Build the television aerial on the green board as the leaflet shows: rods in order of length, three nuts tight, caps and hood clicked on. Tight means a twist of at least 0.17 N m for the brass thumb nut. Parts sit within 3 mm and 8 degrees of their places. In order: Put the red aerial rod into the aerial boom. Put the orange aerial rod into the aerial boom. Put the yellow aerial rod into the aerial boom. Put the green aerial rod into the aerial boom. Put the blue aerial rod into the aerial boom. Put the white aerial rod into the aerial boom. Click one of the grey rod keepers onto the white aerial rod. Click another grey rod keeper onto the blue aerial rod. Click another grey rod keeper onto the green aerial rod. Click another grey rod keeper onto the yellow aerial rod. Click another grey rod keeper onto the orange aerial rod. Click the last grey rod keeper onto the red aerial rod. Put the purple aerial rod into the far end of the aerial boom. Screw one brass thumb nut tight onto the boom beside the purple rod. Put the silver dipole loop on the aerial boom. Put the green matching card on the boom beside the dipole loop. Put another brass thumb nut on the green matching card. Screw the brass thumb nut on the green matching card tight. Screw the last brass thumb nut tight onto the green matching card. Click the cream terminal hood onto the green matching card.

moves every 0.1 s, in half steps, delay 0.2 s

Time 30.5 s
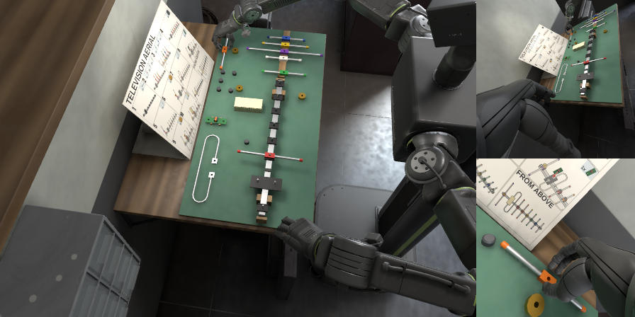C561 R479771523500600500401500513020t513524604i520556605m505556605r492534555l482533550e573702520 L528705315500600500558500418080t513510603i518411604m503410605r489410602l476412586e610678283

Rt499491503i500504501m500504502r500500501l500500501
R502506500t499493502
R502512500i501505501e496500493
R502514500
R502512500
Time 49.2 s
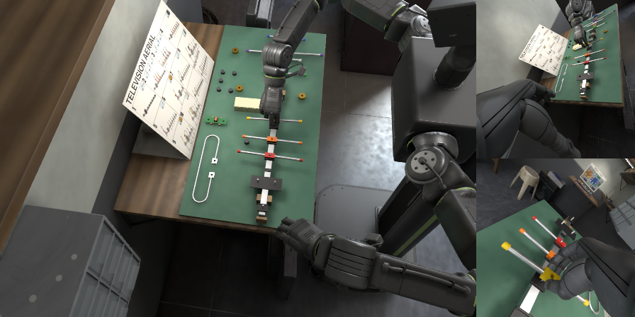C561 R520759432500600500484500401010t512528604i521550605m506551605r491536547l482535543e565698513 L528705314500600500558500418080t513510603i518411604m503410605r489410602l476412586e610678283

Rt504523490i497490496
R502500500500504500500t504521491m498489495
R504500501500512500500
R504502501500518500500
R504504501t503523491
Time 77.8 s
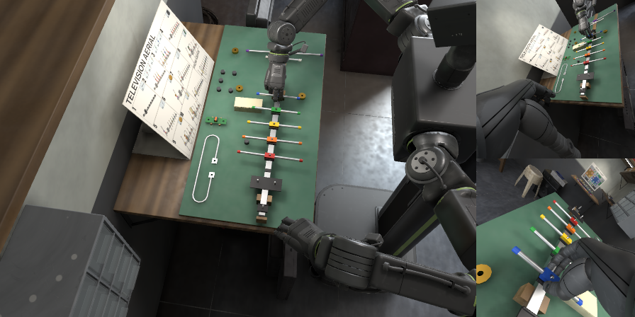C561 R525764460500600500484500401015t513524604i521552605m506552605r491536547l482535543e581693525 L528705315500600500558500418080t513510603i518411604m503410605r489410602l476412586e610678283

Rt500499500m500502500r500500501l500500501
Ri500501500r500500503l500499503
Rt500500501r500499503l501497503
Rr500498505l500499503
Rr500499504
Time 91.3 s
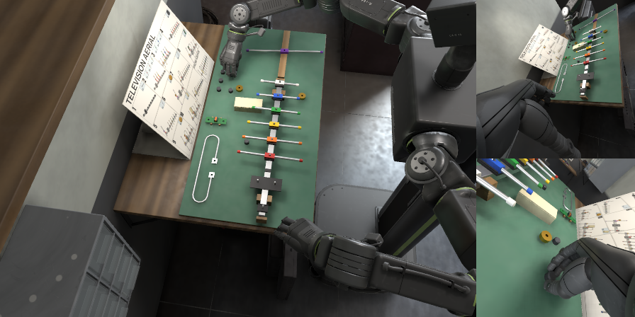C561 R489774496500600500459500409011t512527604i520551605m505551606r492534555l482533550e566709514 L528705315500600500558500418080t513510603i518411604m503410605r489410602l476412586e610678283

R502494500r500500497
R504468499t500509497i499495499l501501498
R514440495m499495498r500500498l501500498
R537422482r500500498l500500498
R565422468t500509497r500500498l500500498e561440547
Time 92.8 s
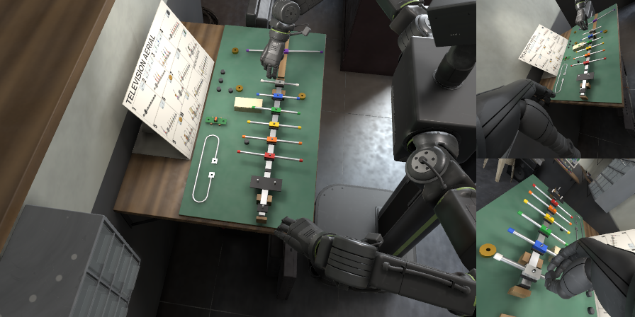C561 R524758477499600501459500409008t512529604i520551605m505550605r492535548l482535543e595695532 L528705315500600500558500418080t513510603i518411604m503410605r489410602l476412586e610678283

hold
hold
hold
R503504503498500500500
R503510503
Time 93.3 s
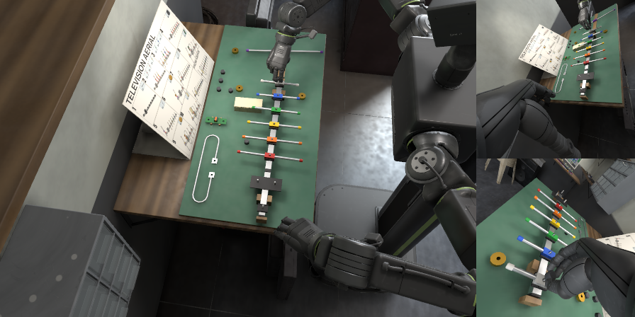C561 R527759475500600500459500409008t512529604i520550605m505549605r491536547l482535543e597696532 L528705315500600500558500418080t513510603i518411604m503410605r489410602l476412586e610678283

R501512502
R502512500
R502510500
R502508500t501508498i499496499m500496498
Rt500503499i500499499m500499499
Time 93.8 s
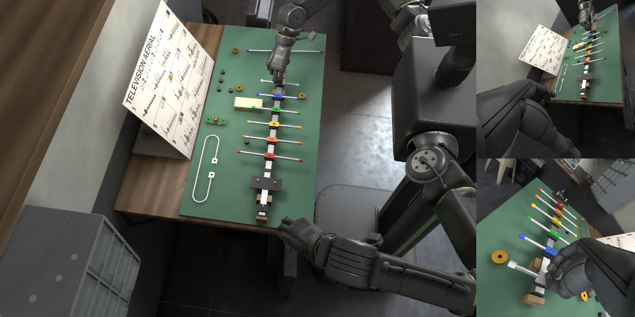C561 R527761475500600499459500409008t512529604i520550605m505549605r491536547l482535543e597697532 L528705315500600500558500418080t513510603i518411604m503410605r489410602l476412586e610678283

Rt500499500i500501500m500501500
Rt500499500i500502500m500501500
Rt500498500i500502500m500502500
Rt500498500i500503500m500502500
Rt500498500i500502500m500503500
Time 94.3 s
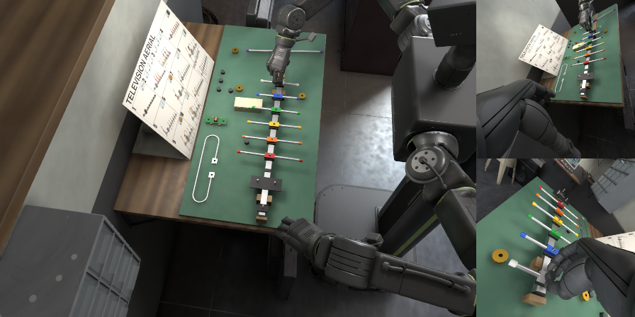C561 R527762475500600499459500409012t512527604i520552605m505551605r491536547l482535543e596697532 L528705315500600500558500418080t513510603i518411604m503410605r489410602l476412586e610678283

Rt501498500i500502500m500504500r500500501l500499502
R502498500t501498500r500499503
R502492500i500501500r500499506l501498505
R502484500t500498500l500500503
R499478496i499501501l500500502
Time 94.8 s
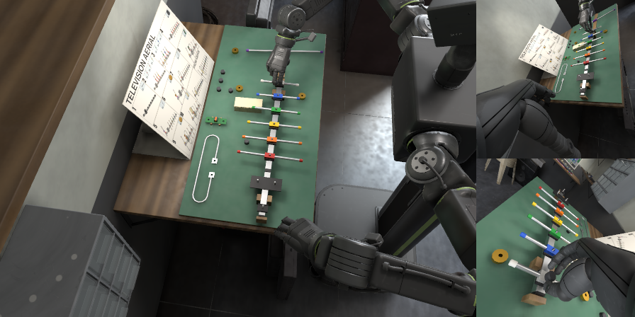C561 R527762475500600499459500409018t512524604i521555605m505556605r491535549l482534544e596697532 L528705315500600500558500418080t513510603i518411604m503410605r489410602l476412586e610678283

R496478489t500499501r500500502l500500501
R491486477l500500501
R488496472r500500502l500500501e474488490
R491506479l501500501e476492490
R496512491l501500501e487496495
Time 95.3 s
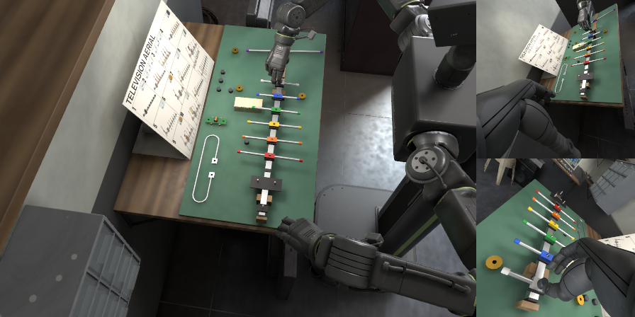C561 R526758473500600500459500409021t512522605i520556606m505556605r491534554l481533548e595696532 L528705315500600500558500418080t513510603i518411604m503410605r489410602l476412586e610678283

R500514498r500499501
R504514501l500500501
hold
R502512500t501500500
hold
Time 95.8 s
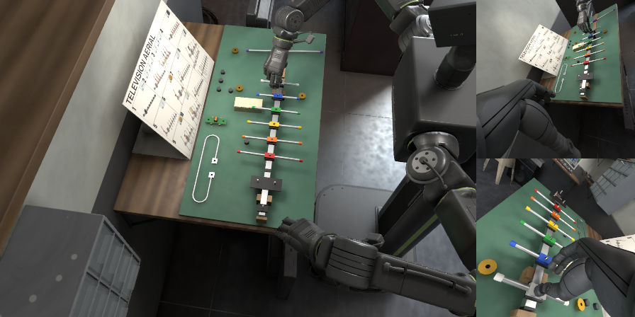C561 R525759471500600500459500409021t512522605i520556606m505556605r491534556l482533549e592694531 L528705314500600500558500418080t513510603i518411604m503410605r489410602l476412586e610678283

Rt502500500
hold
Rt502501500
hold
R501508502
R492494508t502502500
R477478517498504500500
R447476533500508500500t500501500
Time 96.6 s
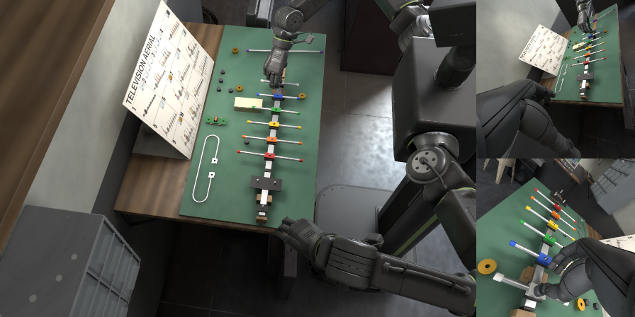C561 R525759471500600500459500409021t512522604i520556606m505556605r491533556l482533549e592694530 L528705314500600500558500418080t513510603i518411604m503410605r489410602l476412586e610678283

R421482547500514502500t499500500
R405492555500516502500t499499500e448498475
R397496560500516502500
R395498561501516502500
R397502562501516502500
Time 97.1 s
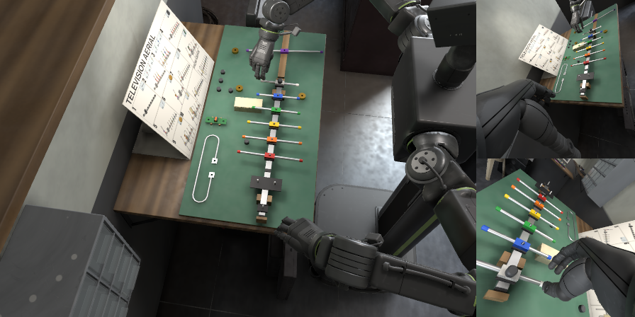C561 R511756478501600499453500412020t513523604i520556606m505556605r491533556l482533549e586694528 L528705315500600500558500418080t513510603i518411604m503410605r489410602l476412586e610678283

R402508559501516502500
R409514554501516502500
R423522545501514502500e438528450
R438530537501512502500e444530452
R459536525501510502500e460528462
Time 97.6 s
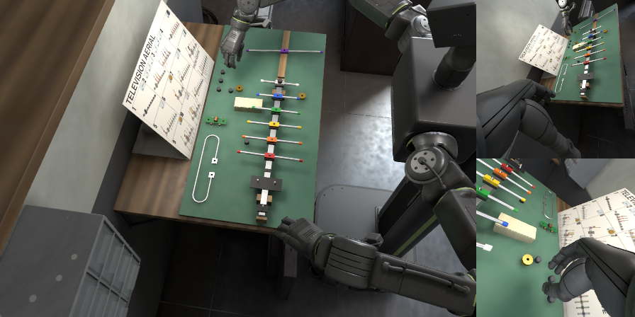C561 R488757492501600499443500418021t513522604i520556606m505556605r491533556l482533549e571699519 L528705315500600500558500418080t513510603i518411604m503410605r489410602l476412586e610678283

R475538517
R490526508
R497512503502502500500
hold
hold
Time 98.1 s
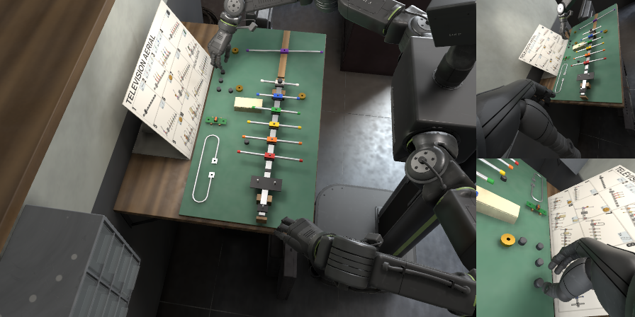C561 R478765497500600499437499422021t513522604i520556606m505556605r491533556l482533549e563705511 L528705315500600500558500418080t513510603i518411604m503410605r489410602l476412586e610678283

hold
R504512501
R504526501
R504536501
R502536500
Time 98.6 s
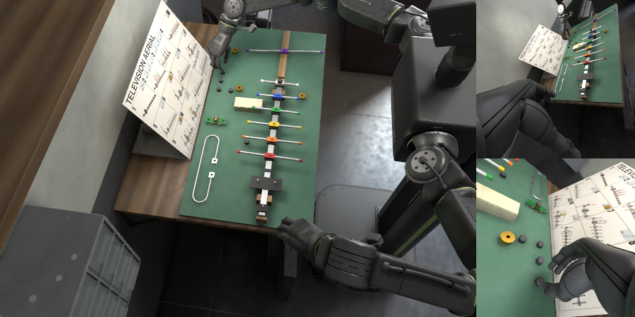C561 R478767497500600500437500422021t513522604i520556606m505556605r491533556l482533549e562705511 L528705314500600500558500418080t513510603i518411604m503410605r489410602l476412586e610678283

R504532501
R504524501
R504514501
hold
hold
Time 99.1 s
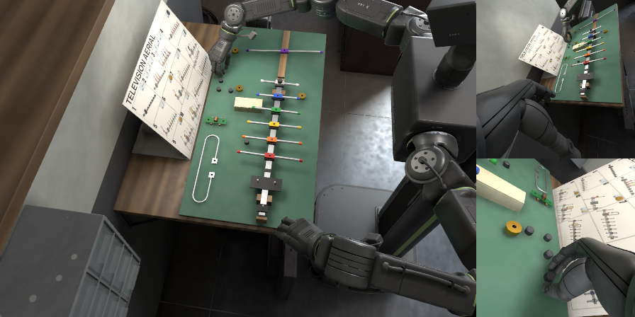C561 R478774497500600500437500422021t513522604i520556606m505556605r491533556l482533549e562710509 L528705315500600500558500418080t513510603i518411604m503410605r489410602l476412586e610678283

Rt500502500i500497500m500498500
Rt500504500i500494500m500495500
Rt500504500
Rt500504500i500496500m500495500
Rt499504500
Rt500502499i500497499m500499499
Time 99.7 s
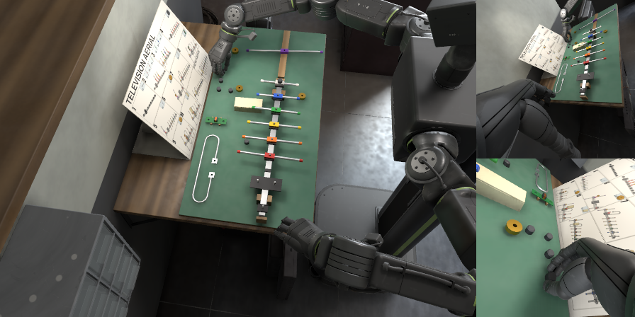C561 R478774497500600500437500422013t513526604i520551606m505552605r491533556l482533549e562710509 L528705315500600500558500418080t513510603i518411604m503410605r489410602l476412586e610678283

Rt500507497i499495498m500497498r500501498l501500499
Rt501512495i499493497m500495497r500500497l501500498
R502494500t501510497i499496498m500496498
R504472499t501507498i500497499m500497499r500500498l500500498
R510446494r500500498l500500498
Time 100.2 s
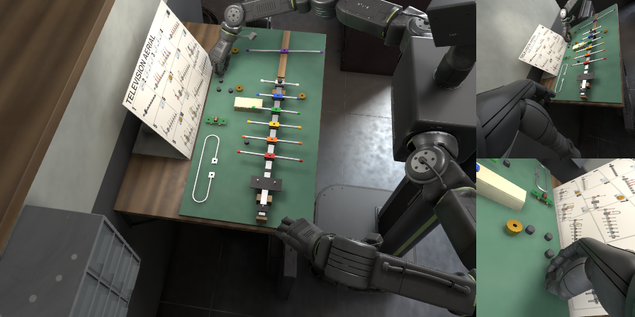C561 R478774497500600500437500422008t513528603i520548605m505550604r491534554l482533548e562710509 L528705315500600500558500418080t513510603i518411604m503410605r489410602l476412586e610678283

R529428480r500500498e532444537 Le496500501
R552428463i499496499r500500498l500500498e550434549
R574442448t501508498m500496498r500500498e563440554
R585458436t501509497i499495498m500495498r500500498l500501498e566450549
R593476430t501511497i499494498m500494498r500501498e559456539
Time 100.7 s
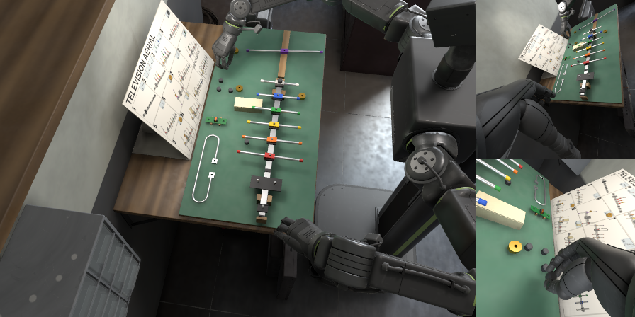C561 R484762493500600500437500423009t513528603i520549605m505551605r492533551l482533545e567702515 L528705315500600500558500418080t513510603i518411604m503410605r489410602l476412586e610678283

R593488428r500501498
R595496428m500495498l500501499
R595498428r500501499e545490525
R592500432e540500522
R585500436e533508518
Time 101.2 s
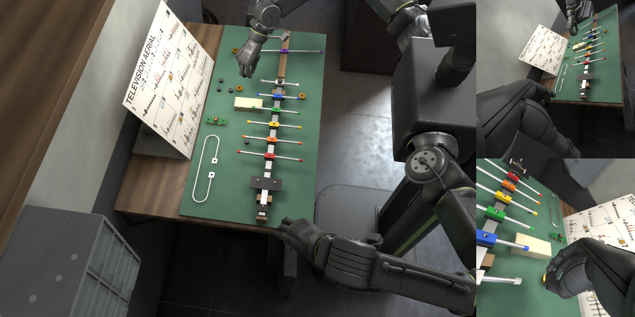C561 R504758477499600500437500423008t513528604i520548605m505550605r492534548l482535543e581691525 L528705315500600500558500418080t513510603i518411604m503410605r489410602l476412586e610678283

R573500443
R563502453
R551504461r500501499
R540504470
R525502481e503508503
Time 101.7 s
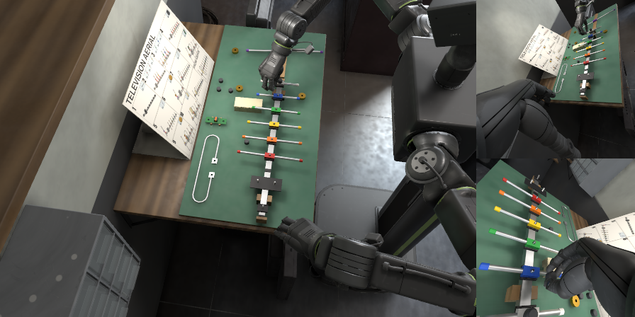C561 R521758464500600500437500423008t513528604i520548605m505550605r492535548l482535543e588691529 L528705315500600500558500418080t513510603i518411604m503410605r489410602l476412586e610678283

hold
R504500499
hold
hold
hold
R504504501
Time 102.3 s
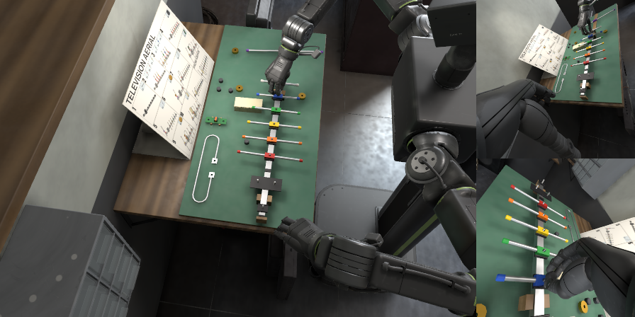C561 R525758461500600500437500422008t513528604i520548605m505550605r492536547l482535543e589692529 L528705315500600500558500418080t513510603i518411604m503410605r489410602l476412586e610678283

R504510501
R504514501
R502512500
R502510500
R502506500t501508498i499496499m500496498
R502504500t500503499i500499499m500498499
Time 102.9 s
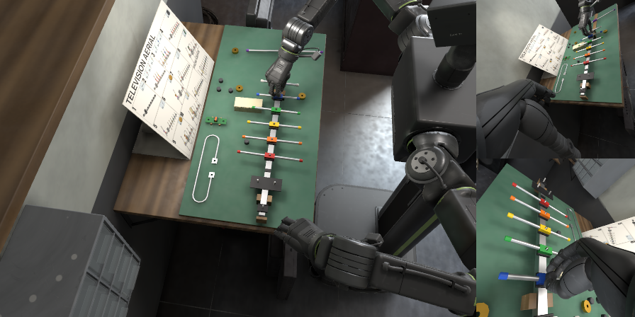C561 R525761461500600500437500422008t513528604i520548605m505550605r492536547l482535543e589693529 L528705315500600500558500418080t513510603i518411604m503410605r489410602l476412586e610678283

Rt500499500i500501500m500501500
Rt500499500i500501500m500501500
Rt500498500i500502500m500502500
Rt500498500i500503500m500502500
Rt500497500i500504500m500503500
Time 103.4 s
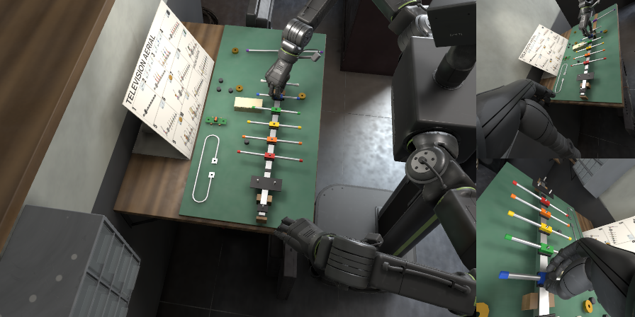C561 R525762461500600500437500422011t513527604i521549605m505552605r492536547l482535543e589694529 L528705315500600500558500418080t513510603i518411604m503410605r489410602l476412586e610678283

Rt500498500
Ri500504500m500502500r500498502l500500502
Rt500499500r500498505l500498504
R502498500i499502500m500501500r500499504l501497504
R502492500r500500503l501499504
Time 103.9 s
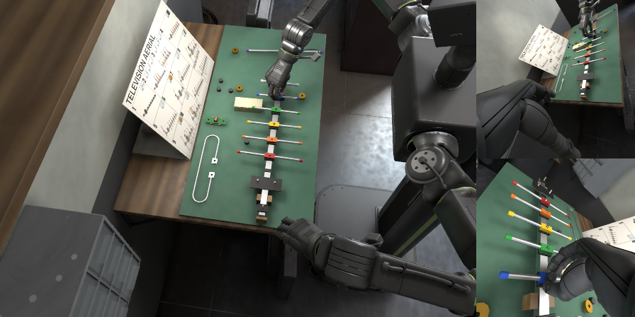C561 R525762461500600500437500422018t513524604i521554605m505555605r492535547l481535543e589694529 L528705315500600500558500418080t513510603i518411604m503410605r489410602l476412586e610678283

R502484500r500500502
R499478498l500500502
R492478492r500500502
R483486484l500500501
R478496478r500500502
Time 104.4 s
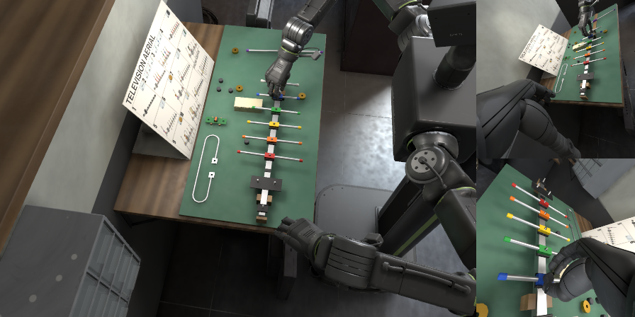C561 R525760461500600500437500422020t513523604i520556605m505556605r492534553l482533549e589693529 L528705315500600500558500418080t513510603i518411604m503410605r489410602l476412586e610678283

R485506484
R494512492
R500514498
R504512501
Rt500499500
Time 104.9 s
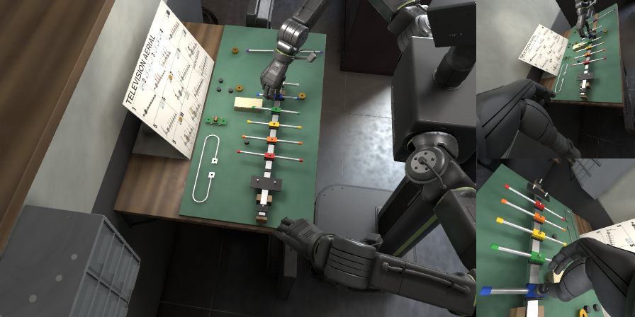C561 R521759457500600500437500422020t513523604i520556605m505556605r492534555l482533550e584692527 L527705314500600500558500418080t513510603i518411604m503410605r489410602l476412586e610678283

R501512502t500498501
hold
hold
hold
R491492510t500498501
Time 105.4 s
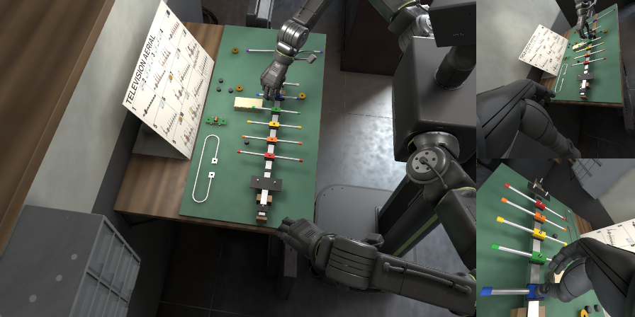C561 R521759457500600500437500422020t512523604i520556605m505556605r492534555l482533550e584692527 L528705314500600500558500418080t513510603i518411604m503410605r489410602l476412586e610678283

R477478519
R448474539500500502500t500498501e491496494
R425482554t500501500e480502489
R409490565e471510485
R403496569e463520481
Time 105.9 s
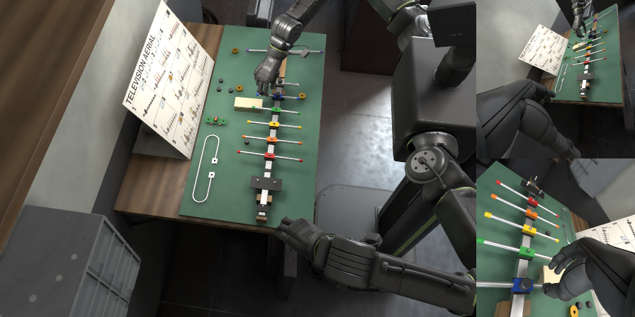C561 R515757462500600500437500422022t513521605i520556605m505556605r492534555l482533550e583692526 L527705315500600500558500418080t513510603i518411604m503410605r489410602l476412586e610678283

R401500571e457526475
R401504569e446528467
R406508566e445532462
R414514560e443530455
R426522552
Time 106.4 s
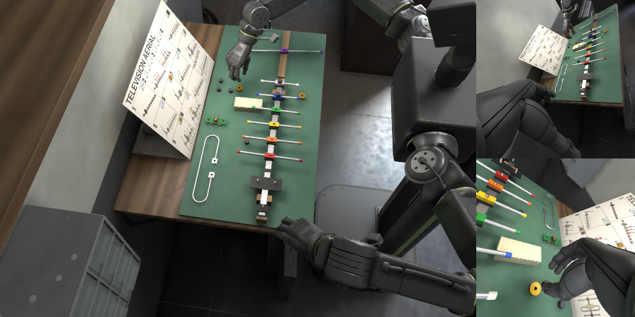C561 R492756477501600500437500422020t513523605i520556605m505556605r492534555l482533550e575696521 L528705315500600500558500418080t513510603i518411604m503410605r489410602l476412586e610678283

R440530543
R460536530
R477538517
R492526508
hold
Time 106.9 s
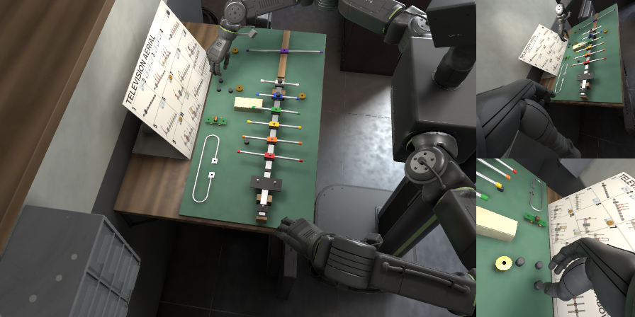C561 R478763487501600499437500422020t513523605i520556605m505556605r492534555l482533550e563704512 L527705315500600500558500418080t513510603i518411604m503410605r489410602l476412586e610678283

hold
R502500500
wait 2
R502512500
R502526499
R502536499
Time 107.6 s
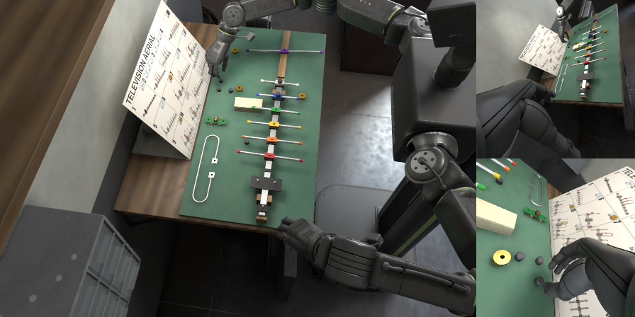C561 R477765488500600500437500422020t513523605i520556605m505556605r492534555l482533550e562706510 L528705314500600500558500418080t513510603i518411604m503410605r489410602l476412586e610678283

R502538500
R501532502
R504524501
R504512501
hold
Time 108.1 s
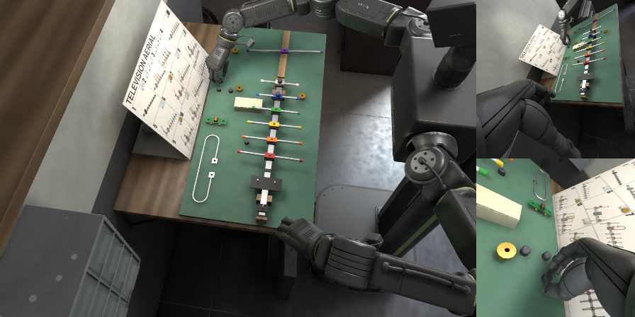C561 R477773487500600500437500422020t513523605i520556605m505556605r492534555l482533550e561711508 L528705315500600500558500418080t513510603i518411604m503410605r489410602l476412586e610678283

hold
Rt500503500i500499500m500498500
Rt500506500i500496500m500496500
Rm500496500
Rt500504500i500496500m500496500
Rt500501499i500499500m500501500
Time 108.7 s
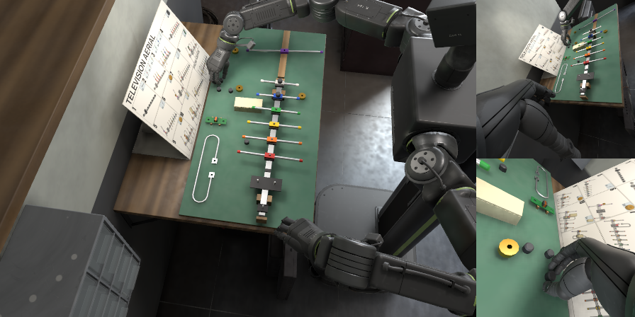C561 R477774488500600500437500422017t513525605i520554605m505554605r492534555l482533550e561712508 L528705315500600500558500418080t513510603i518411604m503410605r489410602l476412586e610678283

Rt500506498i500499499m500498499
Rt501511496i499497499m500496498r500500498l500500498
Ri499496498
R502494500i499495498m500495498r500500497l501500498
R505472497l501501498
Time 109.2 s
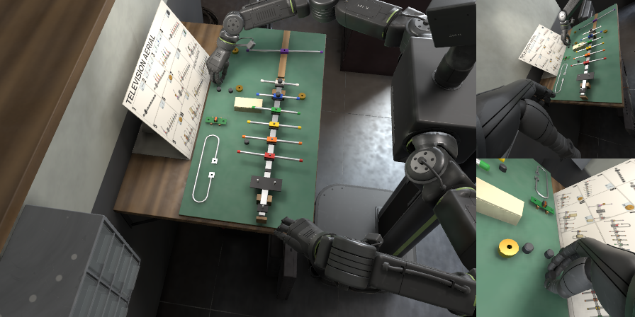C561 R477774487500600500437500422010t513529604i520552605m505552605r492534555l482533549e561712508 L528705315500600500558500418080t513510603i518411604m503410605r489410602l476412586e610678283

R510446492r500500498e509464514
R530428476t501509497r500500498l500500498e525446533
R551426459t501510497i499495499r500500498l500500498e539442542
R572442441r500500498e550448547
R584460432m500495498r500500498l500500498e546454540
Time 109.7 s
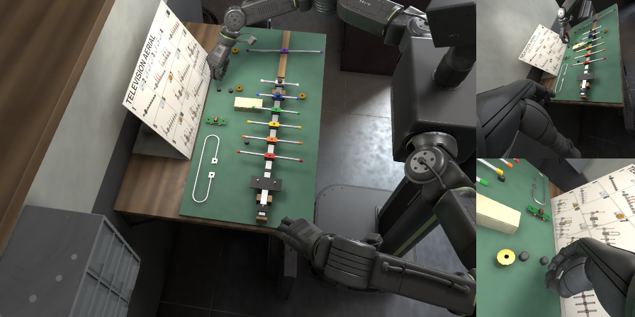C561 R478767486500600500437500422009t513530604i520552604m505552605r492534551l482534546e563706511 L527705315500600500558500418080t513510603i518411604m503410605r489410602l476412586e610678283

R590478425r500501498e544460533
R593490421e539464526
R593496419e529468517
R593498419e524468512
R588500422i499494498r499501499l500501499e517468506
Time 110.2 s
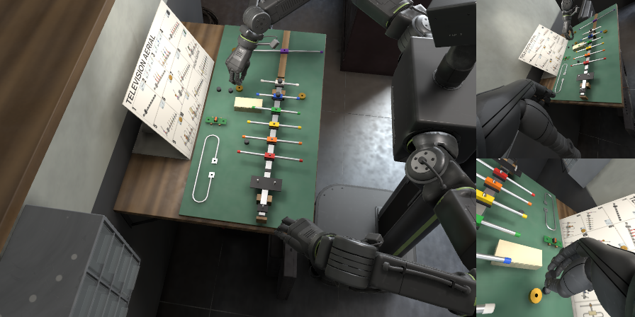C561 R496758470499600501437500423009t513530604i519552605m506552605r492534548l482534544e574695521 L528705315500600500558500418080t513510603i518411604m503410605r489410602l476412586e610678283

R583500429
R573502437
R564502445e502492500
R551504457e500508502
R541504467e498512501
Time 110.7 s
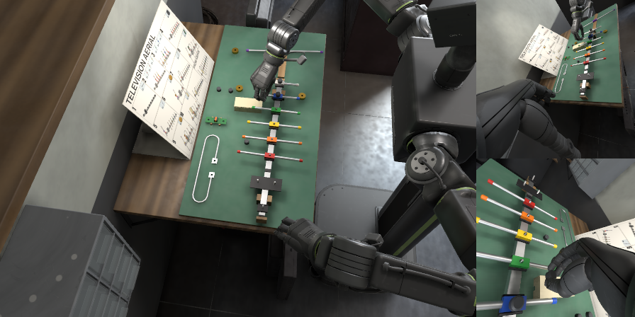C561 R515758454499600501437500423009t513530604i519552605m506552605r491535547l482535543e578688522 L528705314500600500558500418080t513510603i518411604m503410605r489410602l476412586e610678283

R525502481
hold
R504500499
hold
hold
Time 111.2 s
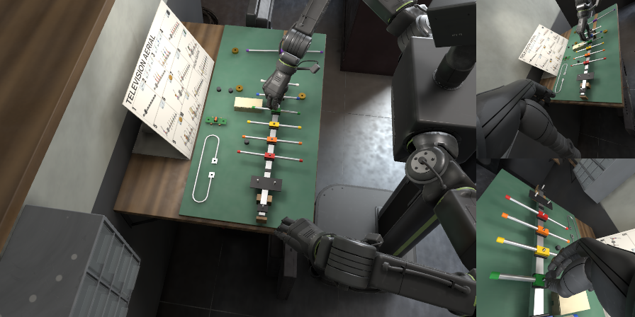C561 R523759447500600500437500422009t513530604i519552605m506552605r491535547l482535543e577689522 L528705314500600500558500418080t513510603i518411604m503410605r489410602l476412586e610678283

R504504501
R503508503
R503512503
R503512503
R504510501
R502508500t500507498i500496499m499496498r500501500
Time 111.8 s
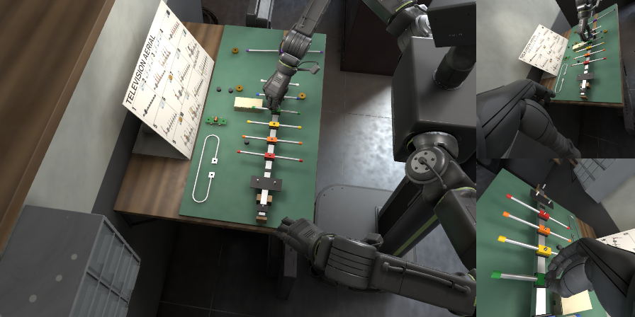C561 R523760447500600500437500422009t513530604i519552605m506552605r491535547l482535543e577690522 L528705314500600500558500418080t513510603i518411604m503410605r489410602l476412586e610678283

Rt500502499i500499499m500498499r500501500
Rt500499500i500501500m500501500r500499500
Rt500499500i500502500m501502500r500499500
Rt500499500i500502500m500503500
Rt500498500i500503500m500503500
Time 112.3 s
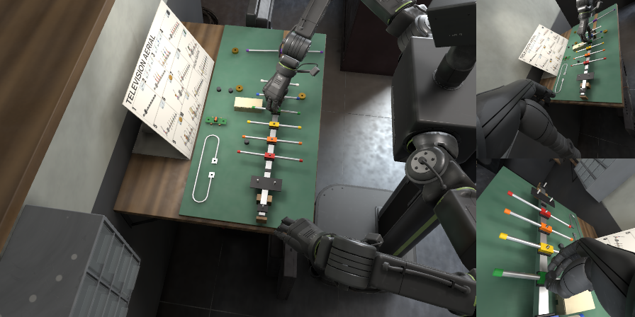C561 R523762447500600500437500422011t513528604i520552604m505552604r491536547l482535543e577691522 L528705315500600500558500418080t513510603i518411604m503410605r489410602l476412586e610678283

Ri500502500
Ri499500500m500501500
Rt500497500i500500501r500500503l500500502
R504492501r500499503l500499502
R502484500i501501501m500501501r500499506l501498505
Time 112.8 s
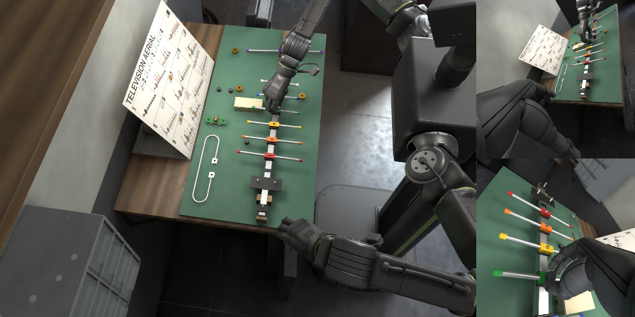C561 R523762447500600500437500422016t512526604i520555604m506555605r491535547l482535543e577691522 L528705314500600500558500418080t513510603i518411604m503410605r489410602l476412586e610678283

R499478498t500498500i500501500l500499503
R492478490
R484486482r500500502l500500501
R478496478r500500502l501500501
R483508484l501500501
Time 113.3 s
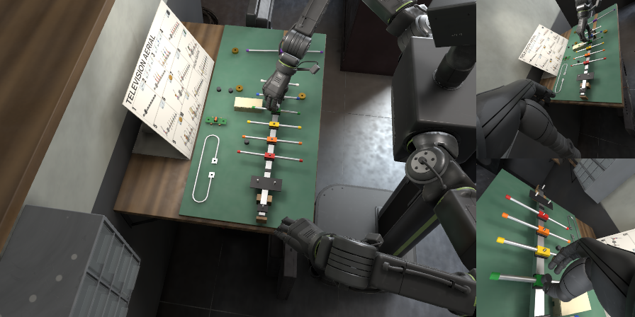C561 R522759446500600500437500422021t512523604i520556605m506556605r491534553l482533547e577689522 L528705315500600500558500418080t513510603i518411604m503410605r489410602l476412586e610678283

R494514492l500500501
R500514498l500500501
R504512501l500500501
hold
R501510502t501499501l500500501
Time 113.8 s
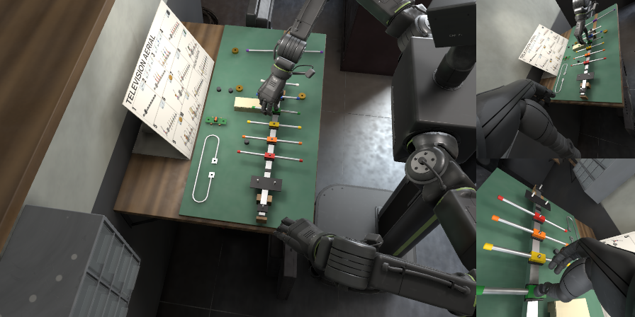C561 R519759443500600500437500422021t512523604i520556605m506556605r491534555l482533549e573689519 L528705314500600500558500418080t513510603i518411604m503410605r489410602l476412586e610678283

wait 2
Rt501499501
hold
Rt502499501
R501508504
R490494514498498501500
R477478529498494501500t502499501
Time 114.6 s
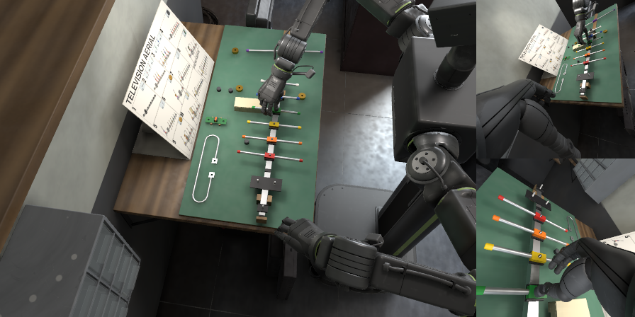C561 R519759443500600501437501422021t512523604i520556605m506556605r491534555l482533550e572690518 L528705314500600500558500418080t513510603i518411604m503410605r489410602l476412586e610678283

R450474554498490501500t500498501
R429480574500484500500t499500500
R416492587500482500500
R410500592500480502500e481536491
R413506590500480502500
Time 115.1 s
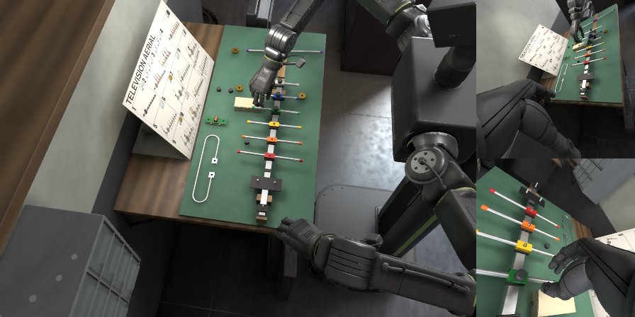C561 R511756451500600500442500419022t514522605i520556605m506556605r491534555l482533550e574691520 L528705314500600500558500418080t513510603i518411604m503410605r489410602l476412586e610678283

R418512585500482502500
R429522572500484502500
R443530558501486502500
R462538540501490502500
R478540524501492502500
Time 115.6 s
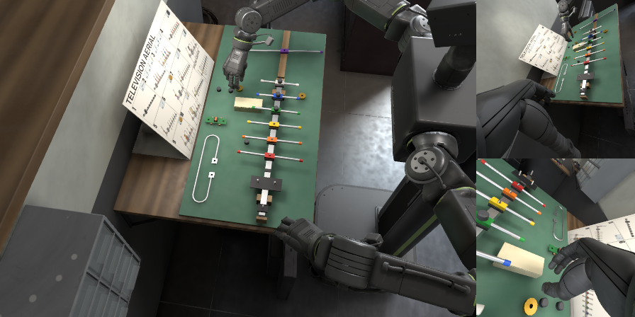C561 R491758470501600499454499411021t513522605i520556605m506556605r491534555l482533550e568701516 L528705315500600500558500418080t513510603i518411604m503410605r489410602l476412586e610678283

R491528512
hold
hold
hold
hold
